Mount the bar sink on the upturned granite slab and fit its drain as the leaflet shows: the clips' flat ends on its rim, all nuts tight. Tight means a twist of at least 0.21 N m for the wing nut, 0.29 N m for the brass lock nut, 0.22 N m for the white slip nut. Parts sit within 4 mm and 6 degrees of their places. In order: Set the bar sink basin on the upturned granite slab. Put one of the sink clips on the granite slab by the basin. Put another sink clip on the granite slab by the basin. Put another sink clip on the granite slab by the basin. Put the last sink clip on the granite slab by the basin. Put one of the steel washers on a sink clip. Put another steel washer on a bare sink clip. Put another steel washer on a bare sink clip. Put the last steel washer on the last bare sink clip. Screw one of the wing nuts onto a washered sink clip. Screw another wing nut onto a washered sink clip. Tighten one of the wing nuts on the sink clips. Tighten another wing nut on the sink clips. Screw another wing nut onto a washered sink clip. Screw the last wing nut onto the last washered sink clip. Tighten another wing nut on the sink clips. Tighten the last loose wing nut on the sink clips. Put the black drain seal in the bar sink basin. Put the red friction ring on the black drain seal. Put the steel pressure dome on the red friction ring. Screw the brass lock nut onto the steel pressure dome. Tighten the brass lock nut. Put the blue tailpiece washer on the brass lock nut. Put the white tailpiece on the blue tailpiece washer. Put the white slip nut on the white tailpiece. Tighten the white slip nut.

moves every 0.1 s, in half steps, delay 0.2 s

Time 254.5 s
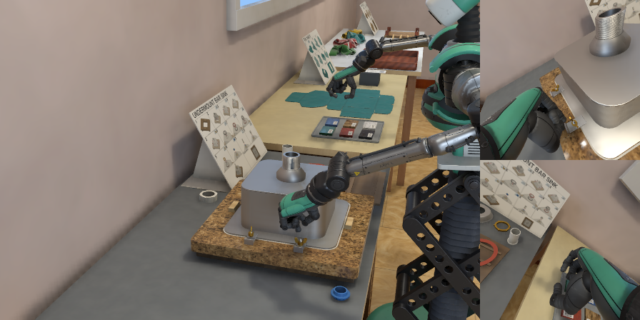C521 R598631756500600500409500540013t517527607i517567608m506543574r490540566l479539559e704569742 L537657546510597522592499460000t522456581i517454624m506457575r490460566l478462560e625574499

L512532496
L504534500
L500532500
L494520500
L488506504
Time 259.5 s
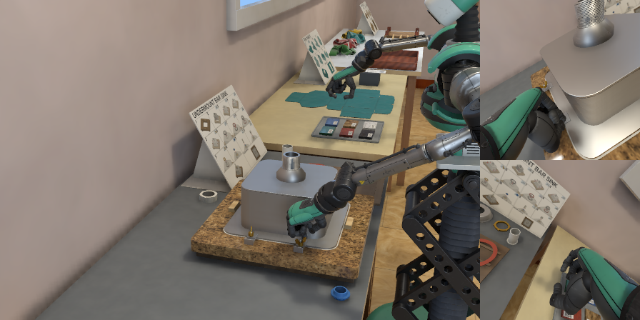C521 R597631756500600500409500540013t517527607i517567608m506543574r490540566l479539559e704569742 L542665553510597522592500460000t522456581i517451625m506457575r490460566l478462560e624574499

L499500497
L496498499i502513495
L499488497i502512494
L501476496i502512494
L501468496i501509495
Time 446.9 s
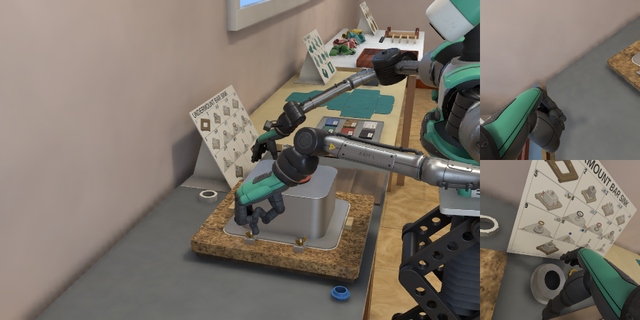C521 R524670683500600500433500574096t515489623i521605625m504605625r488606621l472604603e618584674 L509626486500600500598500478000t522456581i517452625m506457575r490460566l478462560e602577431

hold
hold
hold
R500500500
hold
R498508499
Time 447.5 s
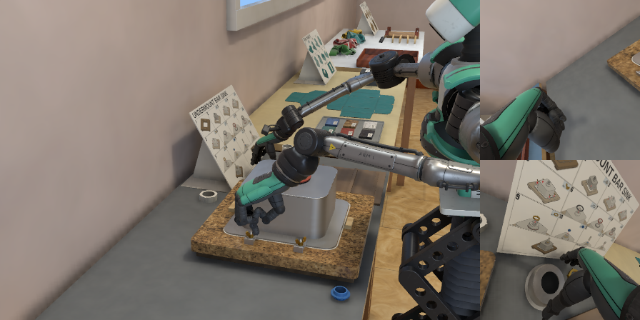C521 R523671685500600501434499575096t515489623i521605625m504605625r488606621l472604603e617585673 L509626486500600500598500478000t522456581i517452625m506457575r490460566l478462560e602577431

R497514497
R498518495
R498520495501498498500
R499528497
R500536500
R500532500
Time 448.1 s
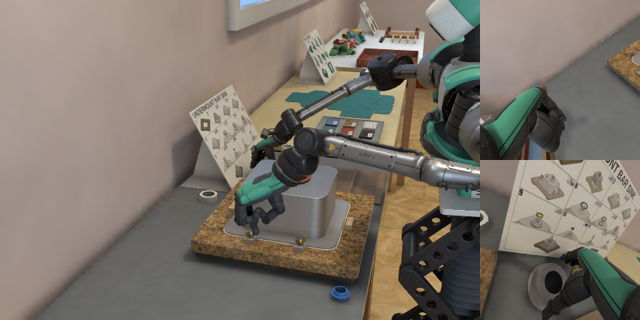C521 R523676684501600501433500574096t515489623i521605625m504605625r488606621l472604603e614587671 L509626486500600500598500478000t522456581i517452625m506457575r490460566l478462560e602577431

R500522500
hold
R500502500
hold
Rt500506501i500497501m500497500r500497500l500499500
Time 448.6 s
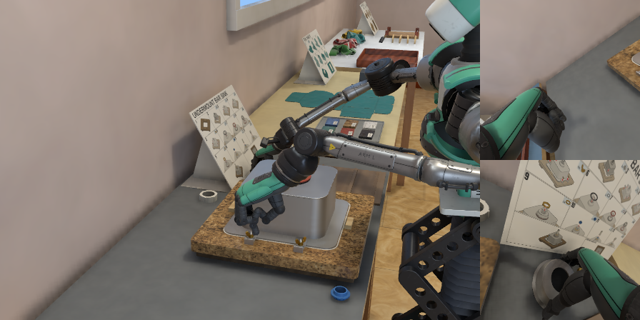C521 R523681684501600501433500574096t515489623i521605625m504605625r488606621l472604603e613590670 L509626486500600500598500478000t522456581i517452625m506457575r490460566l478462560e602577431

Rt500511501i500492501m500491500r500491500l500495503
Rt500514501i500488500m500488500r500488500l500494503
Rt500501501i500501500m500493500r500493500l500496502
Rt500507502i500501500m500501501r499500500
R500498500t500506501i500500501m500497500r500502500
R500492500t500511501i500494501r500499500l500498501
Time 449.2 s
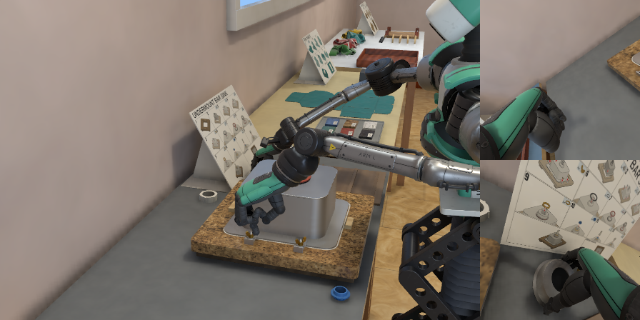C521 R523681684501600501433500574089t515494625i521600626m504597625r488595622l472597606e613590670 L509626486500600500598500478000t522456581i517452625m506457575r490460566l478462560e602577431

R500486500t500510501i500493501m500495500
R500480500t500511501
R500472500t500513501
R500464500t501515502i499497500e505478509
R502462501t501517502i499496500
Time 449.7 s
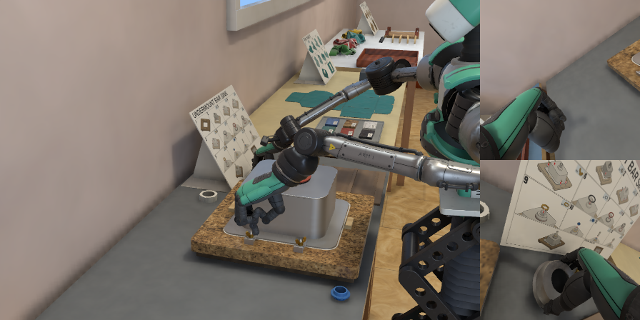C521 R523679684501600501433500574086t514495624i522597627m504595625r487594622l472596607e614589671 L509626486500600500598500478000t522456581i517452625m506457575r490460566l478462560e602577431

R502464501
R500478500t501519502i499495501m501496500
R500490500
Rt501521502i499493501m501495500
hold
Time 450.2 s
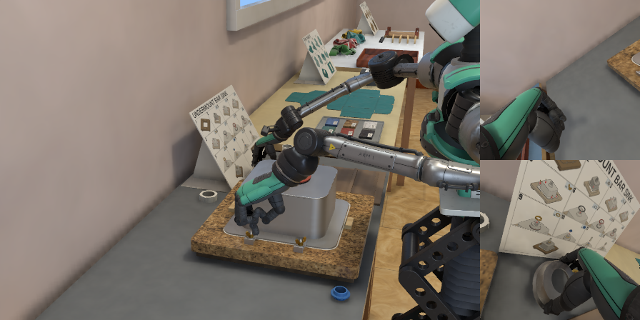C521 R523671684501600501433500574085t514496625i521597627m504596625r487594622l472596607e616585673 L509626486500600500598500478000t522456581i517452625m506457575r490460566l478462560e602577431

Rt501523501i499491501m500494500
R502490490
R503474475500496500500t501525501i499490501m500493500
R506452457500490500500t501527501i499489501m501493500
R509436441500486500500
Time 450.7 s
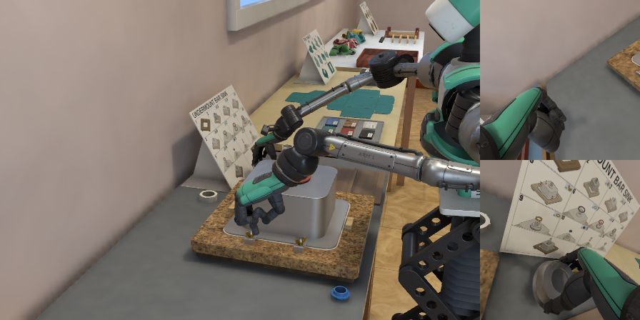C521 R523670682501600501432500574085t514497625i521597627m503596625r487594622l472596607e617584673 L509626486500600500598500478000t522456581i517452625m506457575r490460566l478462560e602577431

R512424427500484500500t501529501i499488501m501492500
R512416421500484500500t502530500i499488501e522464511
R511414418498482499500t502532500i499487501e516464509
R511414418498482499500e510464506
R514416417499482497500t502534500i499486502m501491500
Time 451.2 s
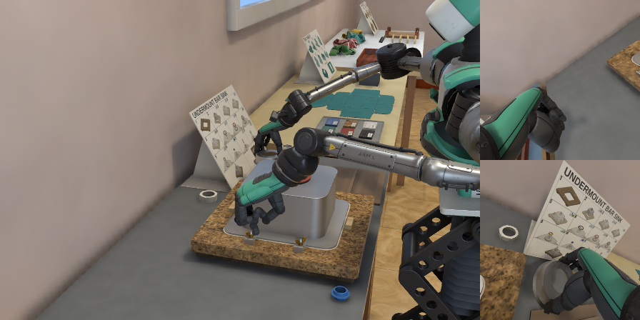C521 R525651665499600501423499564084t514497625i521597627m504595626r487594622l472596607e622576676 L509625486500600500598500478000t522456581i517452625m506457574r490460566l478462560e602576431

R514412417499482497500
R512412416499480497500t502536499i499484501m501490500
R513414415500480500500t502538499
R512418410500480500500t502539498i499483501
R514426406498480499500e479468487
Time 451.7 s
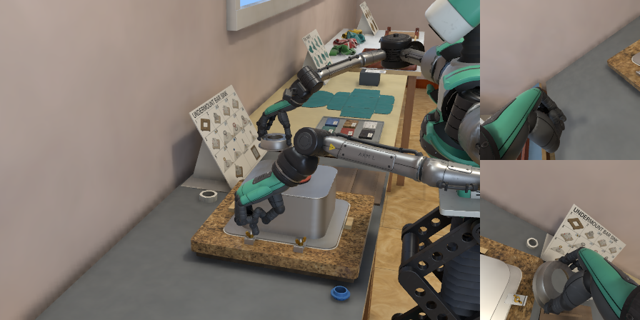C521 R529630645500600501414499551084t514497625i522597627m504595626r487594622l472596607e623570677 L509626486500600500598500478000t522456581i517452625m506457575r490460566l478462560e602577431

R514434402498478499500t503541498i498482502m501489500e476466486
R514434400500478500500t503542497i498481501
R517448399501478498500t504543497i498481501m501488499
R514454400498478499500t504545496i498480501
R514476400498478499500t504546496i498479501m501487499
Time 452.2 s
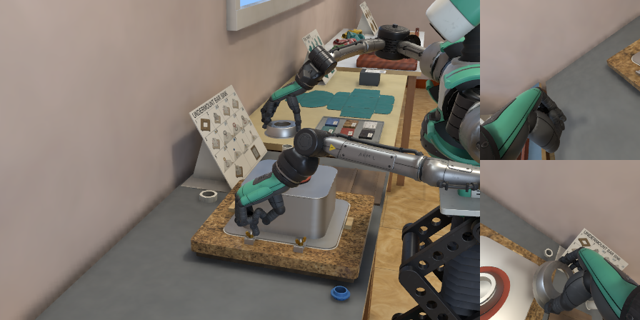C521 R532613621499600501406499535083t514498625i522597627m504595626r487594622l472596607e616563673 L509626486500600500598500478000t522456581i517452625m506457575r490460566l478462560e602577431

R514494402498478499500e455486471
R512514410500480500500t504548495i498478501e455492467
R510530426500484500500t504549495i498477501m501486499
R508536447500488500500
R506534464501492503500
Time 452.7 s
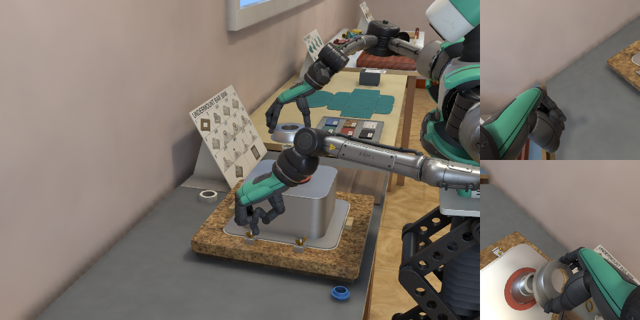C521 R535613598500600501402499518083t514498625i522596627m504595626r487594622l472596607e606560666 L509626486500600500598500478000t522456581i517452625m506457575r490460566l478462560e602577431

R504522478502496505500
R504512491
hold
hold
hold
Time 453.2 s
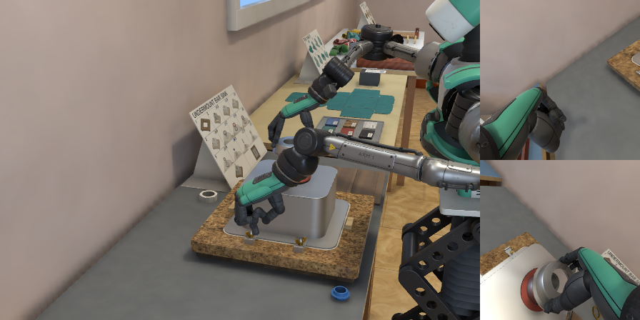C521 R536618592497600502401497515083t514498625i522596627m504595626r487594622l472596607e603563664 L509626486500600500598500478000t522456581i517452625m506457575r490460566l478462560e602577431

R498510499499500502500
R497524497
R499532497501498503500
R499530497
R499524497501500503500
R499514497
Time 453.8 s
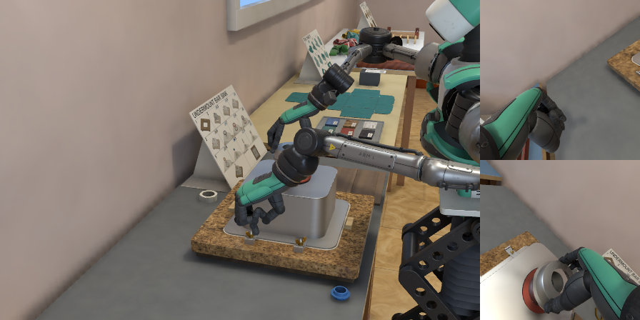C521 R536624592496600502401496514083t514498625i522596627m504595626r487594622l472596607e602565664 L509626486500600500598500478000t522456581i517452625m506457575r490460566l478462560e602577431

R500504500
hold
hold
R502502501
R502506501
R502508501
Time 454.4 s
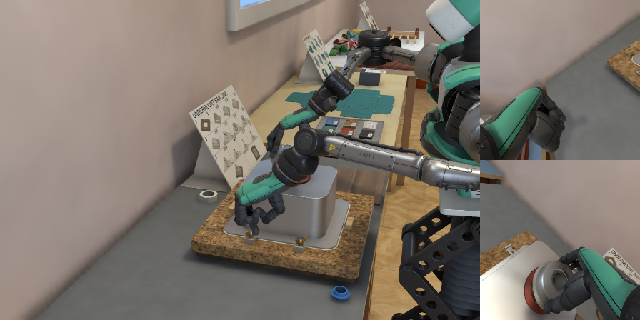C521 R535626592495600502401495514083t514498625i522596627m504595626r487594622l472596607e601566663 L509626486500600500598500478000t522456581i517452625m506457575r490460566l478462560e602577431

R502506501e499496497
R500506500
R500506500
hold
hold
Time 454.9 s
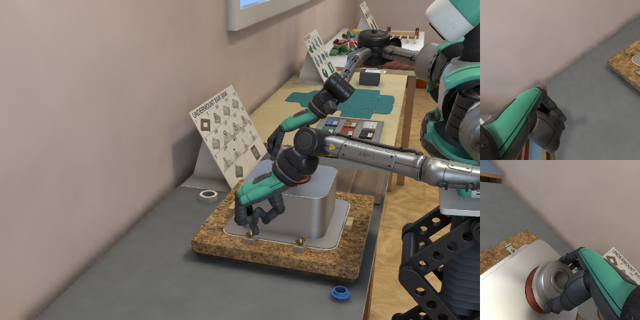C521 R536628592495600502401495514083t514498625i522596627m504595626r487594622l472596607e601566663 L509626486500600500598500478000t522456581i517452625m506457575r490460566l478462560e602577431

hold
R500508500
R500516500
R502522501
R500522500t505548495i498477501
R500522500i498477501
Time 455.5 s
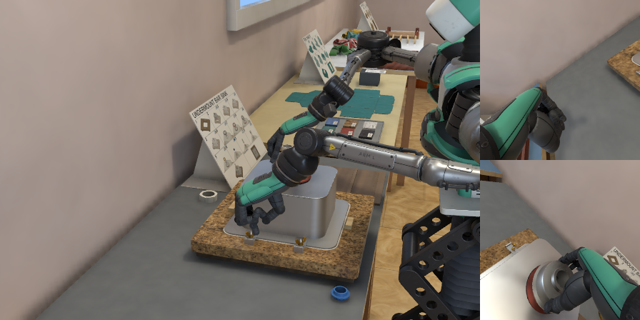C521 R536630592495600502401495514083t514498625i522596627m504595626r487594622l472596607e601568663 L509626486500600500598500478000t522456581i517452625m506457575r490460566l478462560e602577431

R500520500i498477501
R502514501i498477501
R502510501t502537499i498486502m501490500
Rt500512501i499495501m500497500
Rt500499500i500501500m500501500r500501500
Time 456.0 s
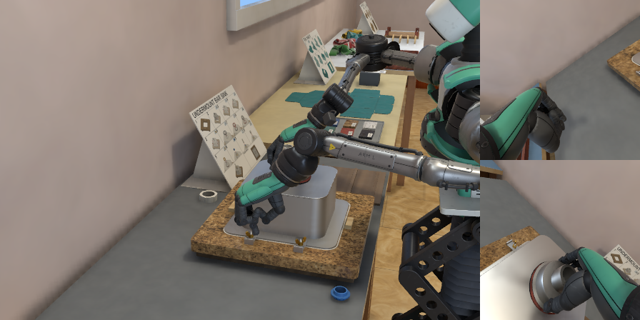C521 R536635592495600502401495514083t516497625i521596627m504595626r487594622l472596607e601570663 L509626486500600500598500478000t522456581i517452625m506457575r490460566l478462560e602577431

Rt500499500i500501500m500501500r500502500l500502499
R500504500t500499500i500502499m500502500r500503500
Rt500499500i500503499m500502500r500503500l500502499
Rt500497500i500505498m500504500r500504500l500504498
hold
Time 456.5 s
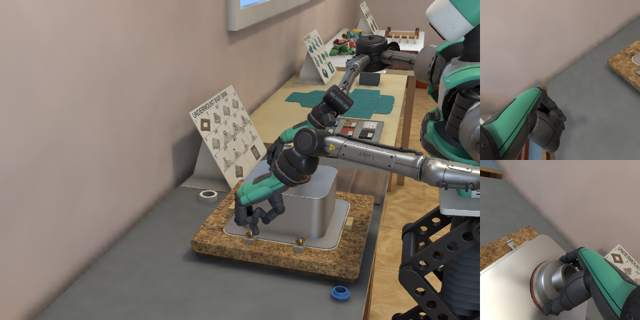C521 R536635592495600502401495514089t516493624i521598627m503598626r487597622l472597606e601571663 L509626486500600500598500478000t522456581i517452625m506457575r490460566l478462560e602577431

Rt500499500i501506498l500502499
Ri501506497
Ri501505497
Ri500505497
Ri500503498
hold
Ri500501499
Ri500502499
hold
Ri500504498
Rt500501500i500505497
Ri500505497
Ri500506496
Ri500505497
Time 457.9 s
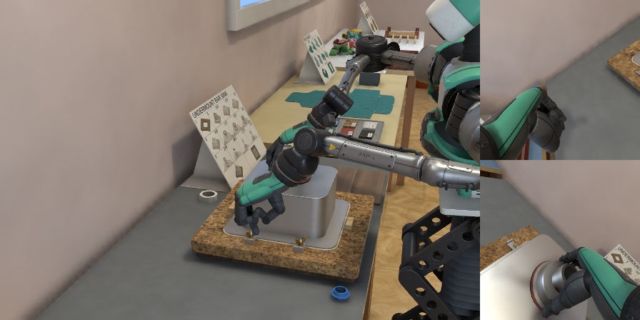C521 R536636592495600502401495514094t516492624i521600626m503601626r487600622l472601604e600571663 L509626486500600500598500478000t522456581i517452625m506457575r490460566l478462560e602577431

Rt500498500i500502499m500504500r500504500l500501500
Rt500497500r500506500l500502499
Rl500504498
R500496500t500499500i500499501
R500492500m501501499
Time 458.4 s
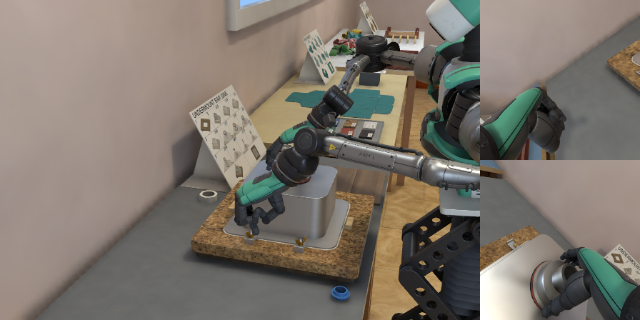C521 R536636592495600502401495514096t516489624i521605624m503604626r487605622l472602604e601571663 L509626486500600500598500478000t522456581i517452625m506457575r490460566l478462560e602577431

R500486500t499500500
R502482501l500499500
R502472501
R500464500t500499500i500501500e504478501
R500448500l500499501e504470500
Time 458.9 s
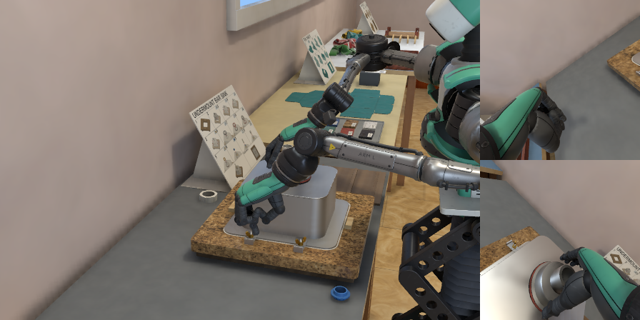C521 R536633592495600502401495514096t515489623i521604625m504605625r487606622l472604602e601569663 L509626486500600500598500478000t522456581i517452625m506457575r490460566l478462560e602577431

R501440498e504470500
R500448500e504476500
R500470500l500501500
R500484500
hold
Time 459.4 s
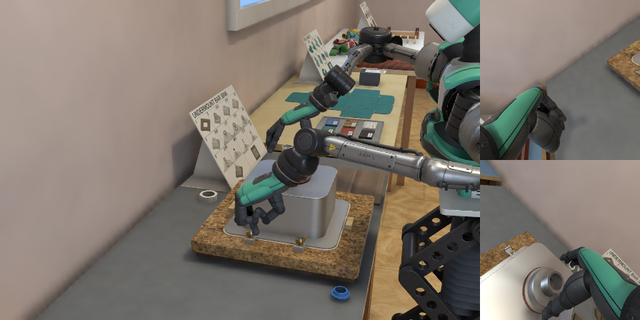C521 R536621592495600502401495514096t515489623i521604625m504605625r487606622l472603603e602563664 L509626486500600500598500478000t522456581i517452625m506457575r490460566l478462560e602577431

hold
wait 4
Rt500499500i500502499m500501500r500501500
Rl500502499
hold
hold
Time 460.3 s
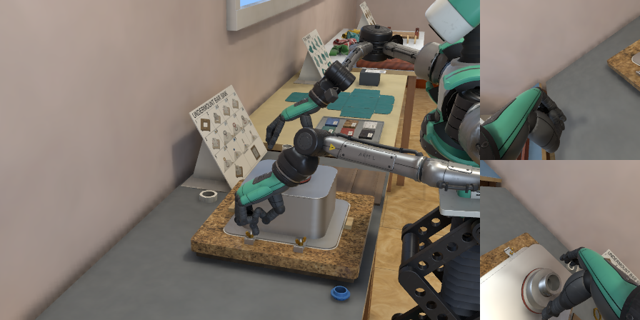C521 R536620592495600502401495514096t515488623i521603625m504606625r487606622l472602603e602563664 L509626486500600500598500478000t522456581i517452625m506457575r490460566l478462560e602577431

hold
hold
R499502523500502500500t500507501i500497500m500494500r500494500l500496502
R498504549500508500500t500512501i500493500m500488500r500489500l500492504
R497508577500512500500t500513504i500497501m500496501r500493500l500495503
R496512591498516499500t500501501i500505499m500499501r500499500l500503499e553510539
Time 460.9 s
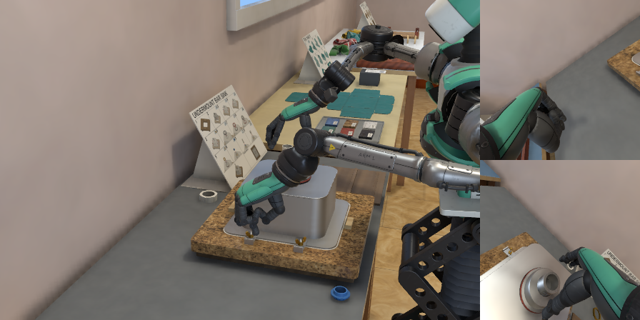C521 R535620596495600502401495516091t515493624i521597627m504600625r487601622l472600605e605564666 L509626486500600500598500478000t522456581i517452625m506457575r490460566l478462560e602577431

R495520604498518499500t500499500i500501499m500497500r500497500l500501500e560512539
R495528610500518500500i500500499m500496499l500497502e561512535
R495538610501518498500t500499499i500496499m500496500l500496502
R493540607501518498500t500501499m500499500
R494546605498518499500t500511501i500502499m500496500
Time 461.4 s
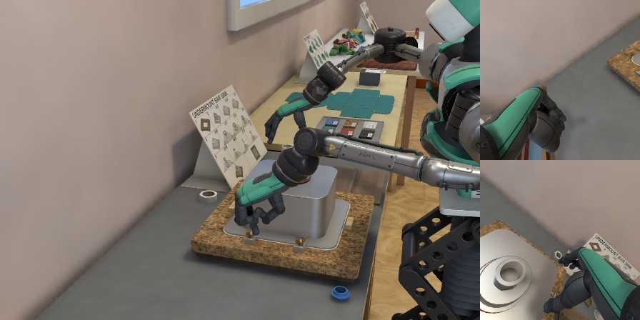C521 R534626621496600502405496530083t515497625i521595627m504595625r487595622l472596607e619567675 L509625486500600500598500478000t522456581i517452625m506457574r490460566l478462560e602576431

R495548604500518500500t501532499i500492502m500491499
R495552604500518500500t500503500i500499500m500499500
R496554602500518500500t500489498m500504500e527516509
R496554602498518499500t499482499i500504498e523512507
R495552599500516500500e517514505
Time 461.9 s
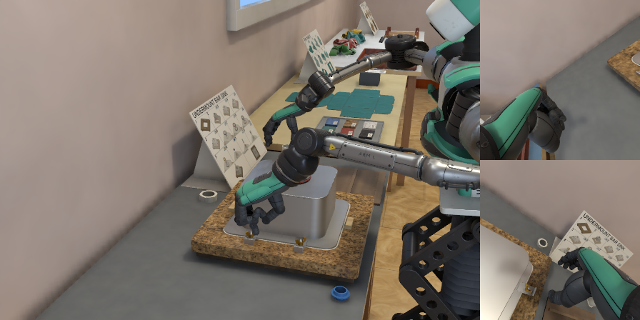C521 R533639647498600502411497545069t515508625i521592627m504592625r487595622l472596607e629573679 L509626486500600500598500478000t522456581i517452625m506457575r490460566l478462560e602577431

R494554601500516500500e512516503
R496556602500516500500e504514501
R496554602500518500500
R496554600500518500500
R494550601499518502500
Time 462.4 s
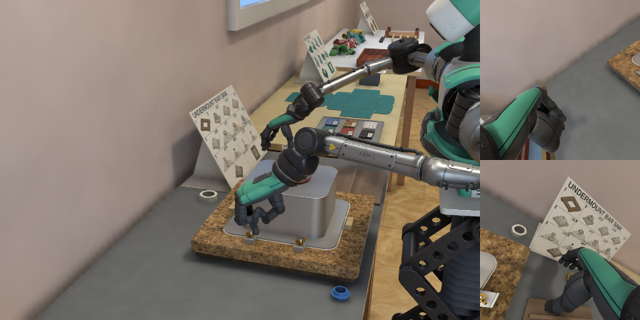C521 R532653673499600501418499557080t515499624i521594626m504594625r487595622l472596607e631576679 L509626486500600500598500478000t522456581i517452625m506457575r490460566l478462560e602578431

R494554601499518502500
R495554599500518500500
R495554597500516500500e468520487
R495550588500514500500e467520485
R495546576500512500500e464522483
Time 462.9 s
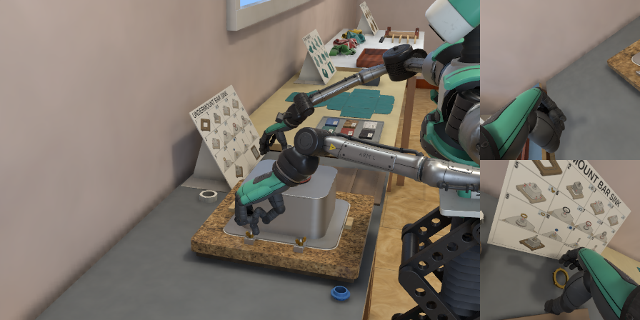C521 R531667698500600500427500569080t515499624i521594626m504594625r487595622l472596607e626581678 L509626486500600500598500478000t522456581i517452625m506457575r490460566l478462560e603577431

R495538554500510500500
R496526537
R498512516502504501500
R498504506
hold
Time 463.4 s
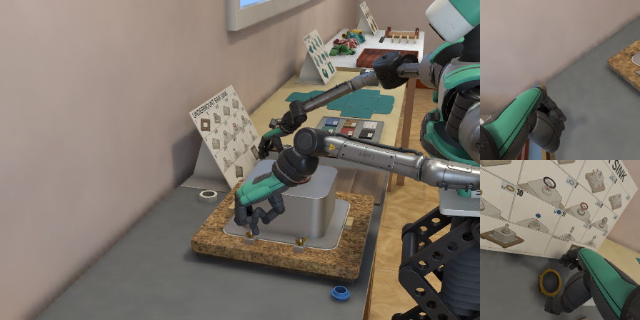C521 R530675711500600500432500573080t515499624i521594626m504594625r487595622l472596607e620586674 L509626486500600500598500478000t522456581i517452625m506457575r490460566l478462560e602577431

hold
hold
R501514498498486499500
R501526498498472499500
R502536501500476500500
R499532502
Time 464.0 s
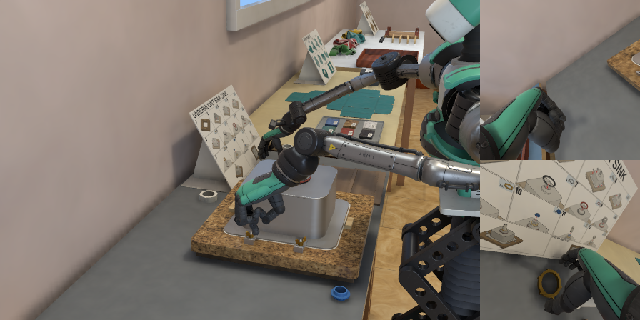C521 R530677710500600500428500570080t515499624i521594626m504594625r487595622l472596607e619588674 L509626486500600500598500478000t522456581i517452625m506457575r490460566l478462560e602577431

R500528500
R500518500
R500510500
hold
hold
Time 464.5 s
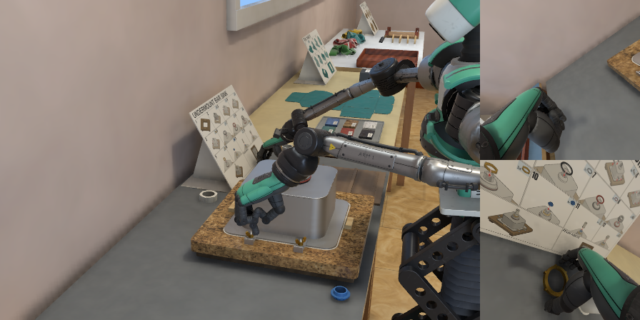C521 R530683711500600500423500564080t515499624i521594626m504594625r487595622l472596607e618591672 L509626486500600500598500478000t522456581i517452625m506457575r490460566l478462560e602577431

hold
R501500498
R501498498m500501501
hold
hold
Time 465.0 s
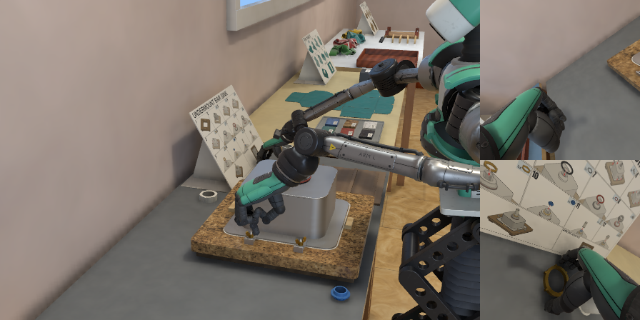C521 R530683711500600500423500564080t515499624i521594626m504594625r487595622l472596607e618591672 L509626486500600500598500478000t522456581i517452625m506457575r490460566l478462560e602577431

hold
Rt500506500i500495500m500495500r500495500l500495502
Rt500511500i500490500m500489500r500489500l501490503
Rt500512500i500489500m500488500r500488500l501489502
Rt500511500i500489500m500488500r500488500
Rt501505500i500498500m500499500r500495500l500496500
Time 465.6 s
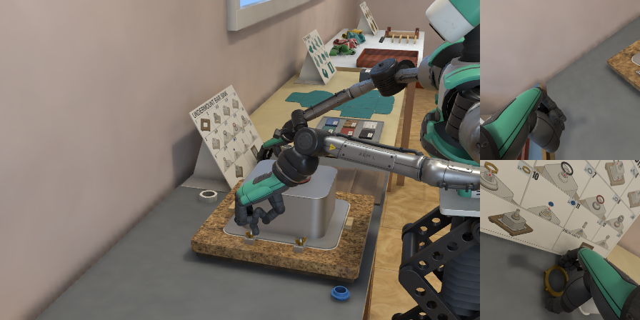C521 R530683711500600500423500564065t515507624i521587626m504587626r487587622l473588609e618591672 L509626486500600500598500478000t522456581i517452625m506457575r490460566l478462560e602577431

Rt501519498i500491499m500497499
Rt503537492i500483498m500493498
Rt504545486i499476495m500488497
R500498500t504542487
R500496500t504544485i499470494m501482497r500496500l500495500
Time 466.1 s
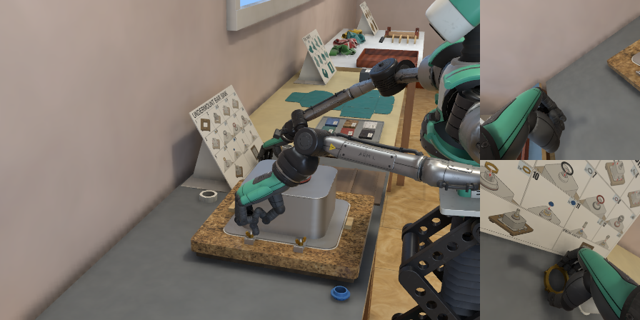C521 R530683710500600500423500564054t515515624i522583626m504584625r487580622l473582609e618591672 L509626486500600500598500478000t522456581i517452625m506457575r490460566l478462560e602577431

R499490502t504542485i499470494m501482496
R499482502t503539488i499473495m501483497r500496500
R500474500t503533491i499478497m500486498
R503468499t502527493i499481497m500488498
R503466499t502522495i499484498m501490498
